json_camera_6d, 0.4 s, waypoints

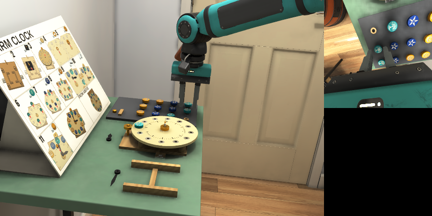R 78 -14 1069, -6 92 39, -99 -10 8, 29. Camera 439, 6 -92 -39
{"arm": {"position": [0.078, -0.014, 1.069], "rotation": [-0.117, 0.380, -0.917, -0.991, -0.103, 0.084], "gripper": 0.029}}

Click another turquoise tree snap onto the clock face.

{"arm": {"position": [0.077, -0.001, 1.075], "rotation": [-0.117, 0.383, -0.917, -0.991, -0.101, 0.084], "gripper": 0.029}}
